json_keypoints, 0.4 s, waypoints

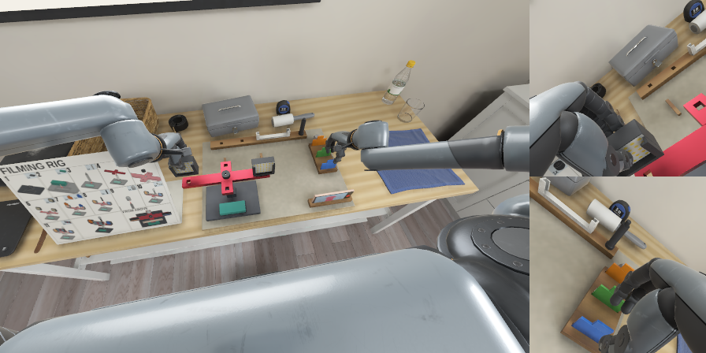R 530 -352 109, -6 1 -100, 100 -1 -6, 38, tips 17 19 124, 26 74 124, 6 74 125, -13 40 66. L 503 171 230, 0 -1 -100, -100 1 0, 15, tips 16 -29 123, 25 -60 125, 6 -61 124, -13 -42 57. Base. Head -10 58. Camera 117 -12 704, 52 -9 -85, -17 -98 0
{"right": {"points": [537.6, -353.4, 229.2, 501.1, -351.7, 111.3, 559.2, -352.3, 107.7], "thumb": [16.6, 19.2, 123.5], "index": [26.0, 74.0, 124.4], "middle": [5.6, 73.9, 124.5], "ring": [-13.1, 40.5, 66.4]}, "left": {"points": [503.0, 172.9, 349.7, 485.1, 171.7, 229.7, 520.6, 171.2, 229.7], "thumb": [16.0, -28.6, 123.2], "index": [24.7, -60.3, 125.2], "middle": [5.6, -60.8, 124.5], "ring": [-13.5, -42.2, 57.1]}, "base": [0.0, 0.0, 0.000], "head": [-0.175, 1.017]}

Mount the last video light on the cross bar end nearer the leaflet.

{"right": {"points": [537.9, -353.4, 229.2, 501.3, -351.8, 111.2, 559.5, -352.4, 107.6], "thumb": [16.6, 19.3, 123.6], "index": [26.0, 73.8, 124.5], "middle": [5.6, 73.2, 124.5], "ring": [-13.5, 40.6, 64.7]}, "left": {"points": [486.0, 180.3, 342.2, 474.2, 178.1, 222.3, 495.1, 177.9, 222.1], "thumb": [21.7, -65.5, 106.6], "index": [22.7, -39.2, 115.9], "middle": [5.6, -42.9, 115.5], "ring": [-13.3, -41.8, 57.2]}, "base": [0.0, 0.0, -0.001], "head": [-0.175, 1.015]}
